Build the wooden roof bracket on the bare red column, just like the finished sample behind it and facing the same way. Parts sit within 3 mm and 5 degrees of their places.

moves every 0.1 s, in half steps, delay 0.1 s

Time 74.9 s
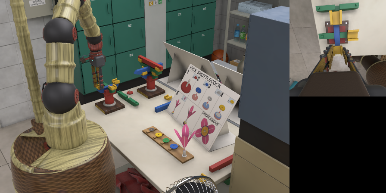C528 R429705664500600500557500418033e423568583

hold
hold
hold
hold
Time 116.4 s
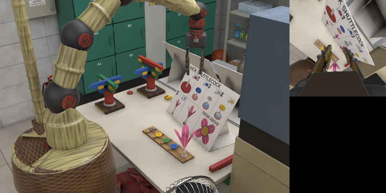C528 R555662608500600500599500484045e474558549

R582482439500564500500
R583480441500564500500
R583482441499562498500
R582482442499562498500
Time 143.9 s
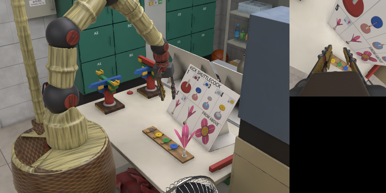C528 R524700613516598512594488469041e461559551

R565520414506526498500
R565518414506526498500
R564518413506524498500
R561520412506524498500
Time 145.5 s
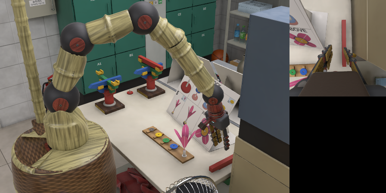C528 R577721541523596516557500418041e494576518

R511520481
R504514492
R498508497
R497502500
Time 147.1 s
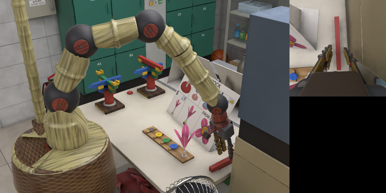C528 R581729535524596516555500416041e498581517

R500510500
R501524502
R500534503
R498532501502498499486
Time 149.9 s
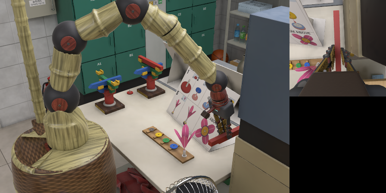C528 R577700533525595517555500417019e484565514

R448444508498498501500
R437460523498494501500
R428472538497490502500
R422480553497486502500
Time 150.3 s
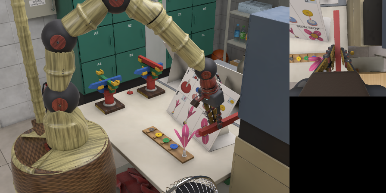C528 R566690536524596516558499418019e472555514

R419482565497480502500
R418486574498476504500
R420488577498474504500
R423490577498470504500
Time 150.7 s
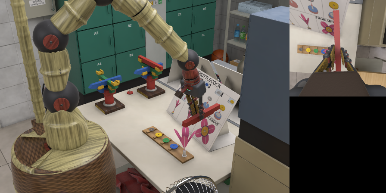C528 R548687551520597517569498428019e461550518

R424490579498468504500
R424490579498468504500
R424492579498468504500
R427492579500468503500
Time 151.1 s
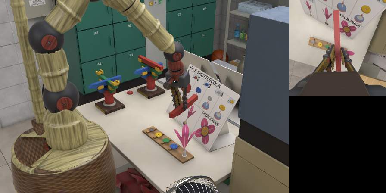C528 R532686568514597518584497446019e453547523

R427490579500468503500
R424490579501468504500
R426492580501468504500
R427492579502468503500
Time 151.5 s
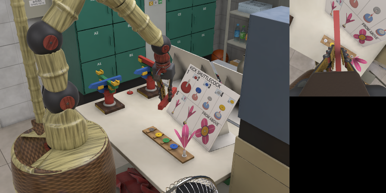C528 R516685586508598519594498467019e448546527

R427492579502468503500
R426490577502468503500
R426490577502468503500
R426492580504468505500
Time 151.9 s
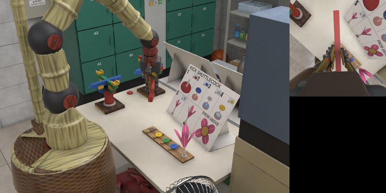C528 R501684603503598520599499490019e444546533

R426492580505468504500
R427492579505468504500
R427490579505468504500
R424492579505468504500
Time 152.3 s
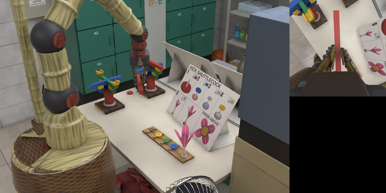C528 R485683621496598521599501513019e441547539

R426492580507468502500
R427492579507468502500
R427490579507470502500
R427490579507472502500
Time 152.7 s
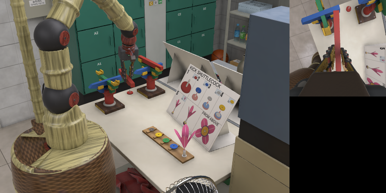C528 R469682638490597522593501536019e439550548

R427492579507474502500
R429498575507478502500
R433502570507482502500
R442508560506488501500
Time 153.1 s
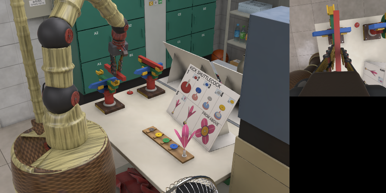C528 R454682656485596523585501552019e436553557

R454512548504492502500
R467516533504494502500
R479514522
R489512511
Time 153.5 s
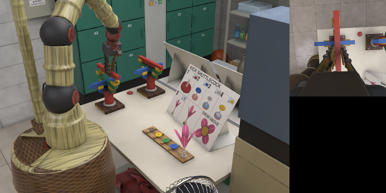C528 R445685665484596523582500557019e434557565

R495508504
R499504498
R499500498
hold
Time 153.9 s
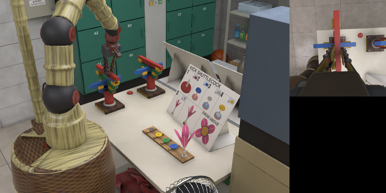C528 R444688667483596524582500557019e434559567

hold
R499496496
hold
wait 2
R500496497
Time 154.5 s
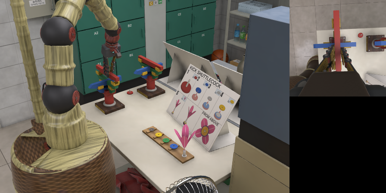C528 R444688667483596524582500557019e434559567

R502496496
R501496494
hold
hold
hold
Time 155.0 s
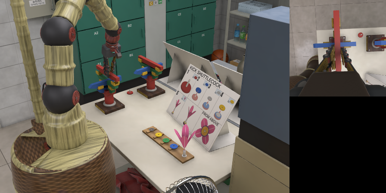C528 R444688666483596524582500557019e434559567

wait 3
R498496497
R495500496
R494504495
R496506495
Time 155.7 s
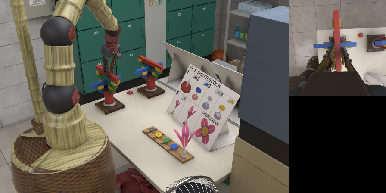C528 R444688666483596524582500557019e434559567

R499506496
R499506496
R499506496
R498506497
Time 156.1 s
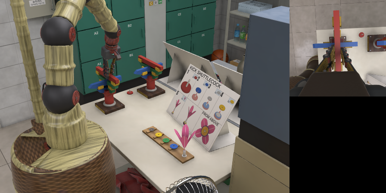C528 R443691666483596524582500557019e434560568

R499504498
hold
R500498497
hold
hold
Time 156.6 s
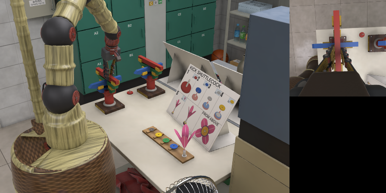C528 R443692666483596524582500557019e434561569

R499496496500500500513
hold
hold
hold
hold
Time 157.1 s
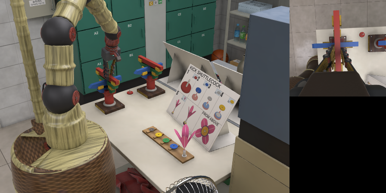C528 R443692666483596524582500557021e434561569

hold
hold
R499486498
R499472498
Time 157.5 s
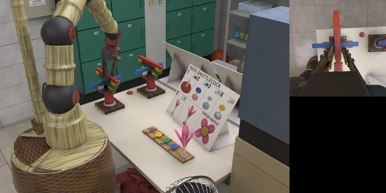C528 R443692666483596524582500557032e434561569

R499456496
R498444491500500500540
R497428487500500500540
R497420480500498500540
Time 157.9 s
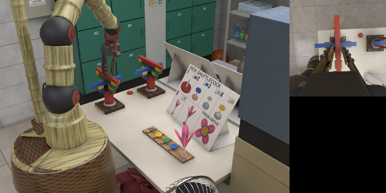C528 R443684666483596524582500557032e433557565

R495422474500500500540
R494430469498500501540
R492444471
R494460472
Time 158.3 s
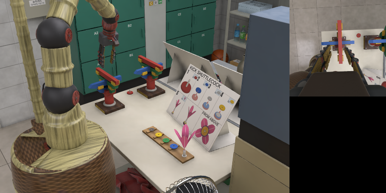C528 R442668661483596524582500557055e431550555

R496474478
R496484485
R498492491
hold
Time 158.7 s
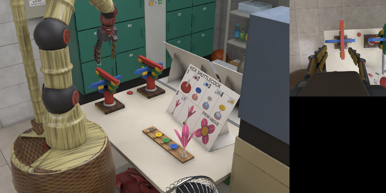C528 R441662656483596524582500558079e429547550

hold
hold
hold
hold
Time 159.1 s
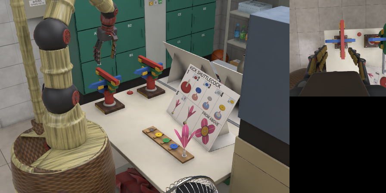C528 R442662656483596524582501558078e429547550

hold
hold
hold
hold
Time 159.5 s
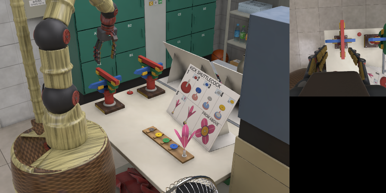C528 R441662656483596524582501558078e429547550

hold
hold
hold
hold
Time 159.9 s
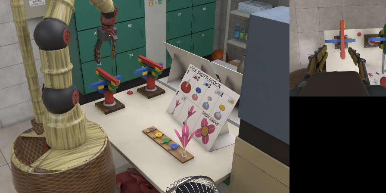C528 R441662656483596524582501558078e429547550

done
